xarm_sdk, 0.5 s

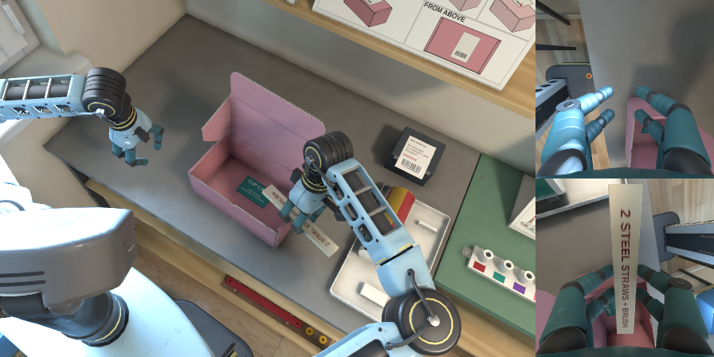R 431 -111 146, -19 0 -98, -96 22 18, 24, tips 18 -19 131, 19 21 131, -19 21 131, -19 -20 131. L 356 268 176, 14 0 -99, 99 1 14, 29, tips 19 22 131, 19 -23 131, -19 -22 131, -19 22 131. Base. Camera 89 -206 940, 42 23 -88, 56 -83 5
right.set_servo_cartesian([431.1, -110.5, 146.1, 169.5, -2.2, -102.6])
right.set_gripper_position(186)
right.move_thumb(18.4, -19.4, 130.8)
right.move_index(18.6, 21.2, 131.1)
right.move_middle(-18.6, 20.9, 131.1)
right.move_ring(-18.6, -19.9, 130.6)
left.set_servo_cartesian([356.4, 267.8, 176.0, 172.1, -0.1, 90.4])
left.set_gripper_position(217)
left.move_thumb(18.9, 22.2, 131.0)
left.move_index(18.6, -22.5, 131.3)
left.move_middle(-18.6, -22.5, 131.1)
left.move_ring(-18.6, 22.3, 131.3)
base.move(0.0, 0.0, 0.0)

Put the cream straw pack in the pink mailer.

right.set_servo_cartesian([439.8, 19.6, 138.2, 166.2, 0.1, -91.6])
right.set_gripper_position(75)
right.move_thumb(18.4, -7.9, 126.8)
right.move_index(18.6, 3.0, 124.5)
right.move_middle(-18.6, 4.1, 125.0)
right.move_ring(-18.6, -4.4, 124.7)
left.set_servo_cartesian([356.3, 268.3, 175.8, 172.1, 0.0, 90.3])
left.set_gripper_position(220)
left.move_thumb(18.9, 22.8, 131.7)
left.move_index(18.6, -22.7, 131.5)
left.move_middle(-18.6, -22.9, 131.2)
left.move_ring(-18.6, 22.5, 131.5)
base.move(0.0, -0.1, 0.0)
